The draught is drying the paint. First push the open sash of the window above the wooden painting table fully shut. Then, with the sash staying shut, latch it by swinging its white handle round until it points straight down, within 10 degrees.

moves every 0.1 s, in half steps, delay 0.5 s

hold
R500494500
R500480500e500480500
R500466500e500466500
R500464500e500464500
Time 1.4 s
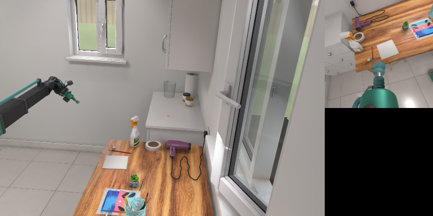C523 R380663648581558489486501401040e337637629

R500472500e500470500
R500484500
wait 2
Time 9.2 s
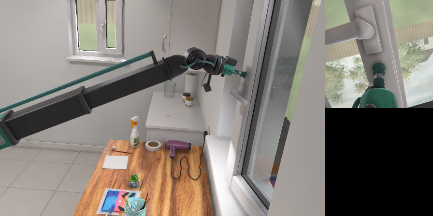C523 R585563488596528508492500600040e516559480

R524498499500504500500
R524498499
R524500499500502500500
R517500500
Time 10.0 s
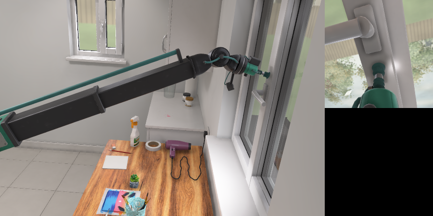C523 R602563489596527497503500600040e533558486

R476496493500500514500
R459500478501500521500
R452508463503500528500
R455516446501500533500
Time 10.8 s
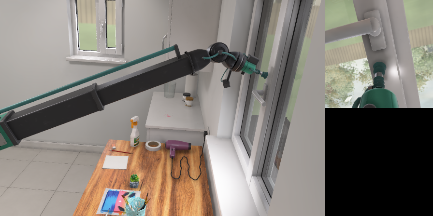C523 R595563484591541497503500600040e528553482

R488528453501500524500
R509532475501500513500
R524534490
R525528497
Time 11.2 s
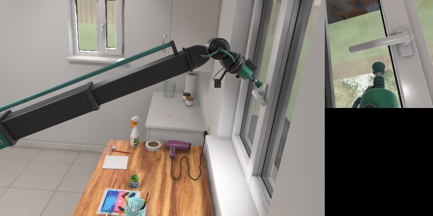C523 R586569467575566497503500600040e526548468

R520518500
R514514500
R514518500
R517522500
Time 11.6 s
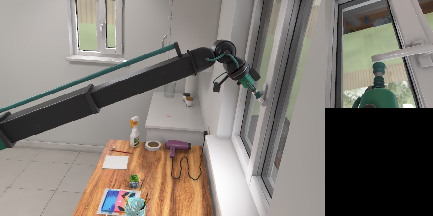C523 R587576462570572498503500600040e531551462

R520524500501500501500
R524534502508500503500
R525544503517500500500
R528556506525500500500
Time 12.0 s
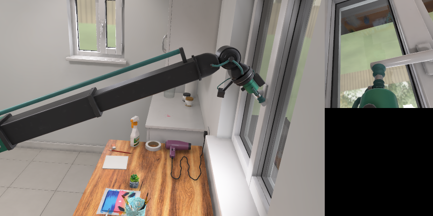C523 R590579462570571498503500600040e534554462

R528566509534500500500
R530568513537500500500
R530566516535500502500
R529566522535500502500
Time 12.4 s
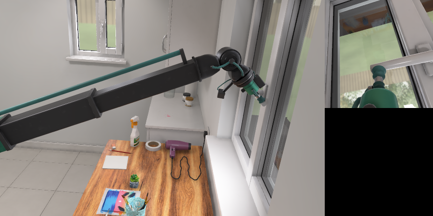C523 R590579462570571503503494600040e535555460

R529566524537500500500
R531562529537500500500
R528560534534500500500
R529558538535500499500
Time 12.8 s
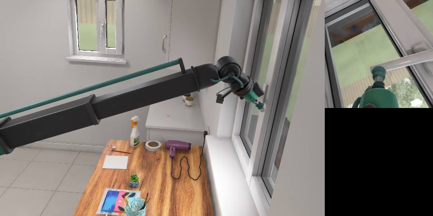C523 R590586463571568521503468595040e534563453

R529558544537500500500
R529552547535498502500
R528552551537498500500
R529548555537500500500
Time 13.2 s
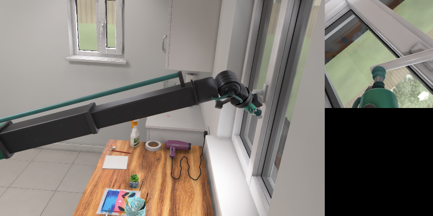C523 R590592466571559537502445583040e533572449

R528544557534500500500
R528540560535498499500
R526536564537498500500
R526530564534498500500
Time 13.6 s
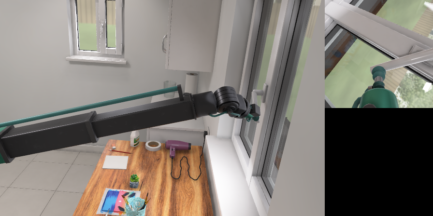C523 R590598471572546552502424565040e533583446

R526526564531498500500
R526522564528500500500
R526518561525500500500
R525516560523498500500
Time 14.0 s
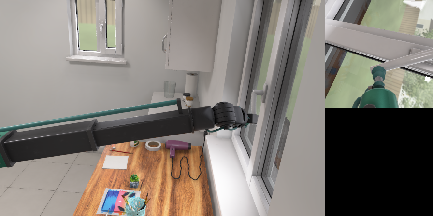C523 R590602476572530563501409542040e532594447

R525512557520498500500
R525510554517498500500
R524508553514498500500
R525506551513498499500
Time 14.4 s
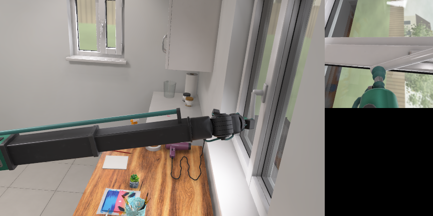C523 R590604482572515567501402521040e532602450

R524506550510498499500
R524504550508500500500
R525504548508498500500
R524502547508498500500
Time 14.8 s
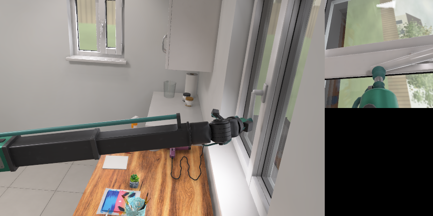C523 R591605485572505569500400507040e532607453

R524502547506498500500
R522502543503498500500
hold
hold
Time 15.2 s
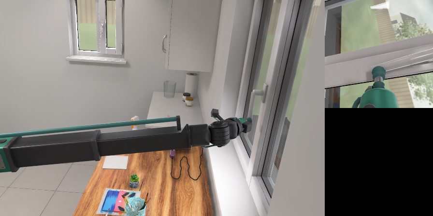C523 R591605488572499569500400499040e532610455

R512500524
R501498510
R482496487
R458494463
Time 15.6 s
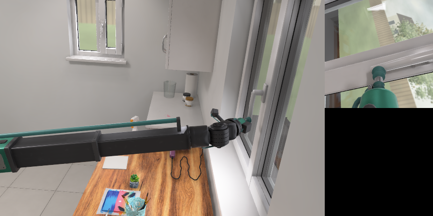C523 R591605489572496569500400495040e532611456

R444492443
R434490439
R421488451
R408486469
R408486481
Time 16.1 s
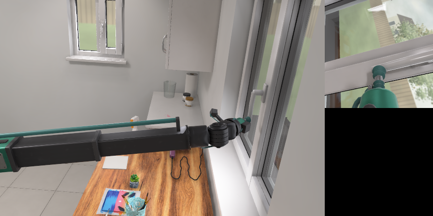C523 R586605487571497570500400496040e527610452

R417488486
R436492492
R460494497
R482498501
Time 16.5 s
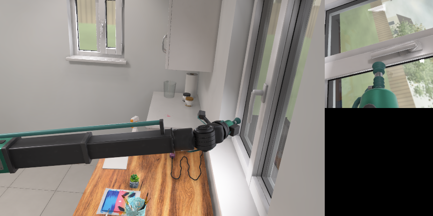C523 R572603476572497570500400496040e510608442

hold
hold
hold
hold
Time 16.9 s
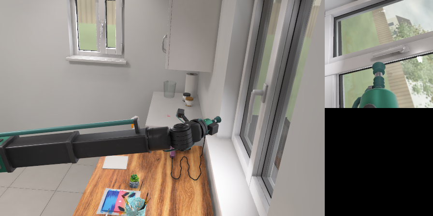C523 R556600473572497570500400496040e496607440

hold
hold
hold
hold
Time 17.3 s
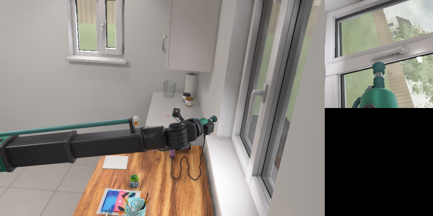C523 R554600473572497570500400496040e495607440

hold
hold
hold
hold
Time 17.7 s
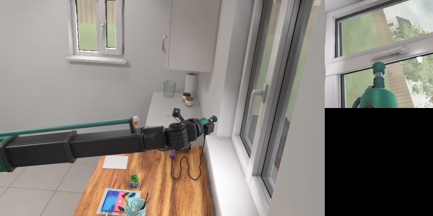C523 R554600473572497570500400496040e495607440

hold
hold
hold
hold
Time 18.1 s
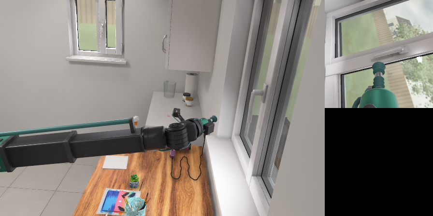C523 R554600473572497570500400496040e495607440

done
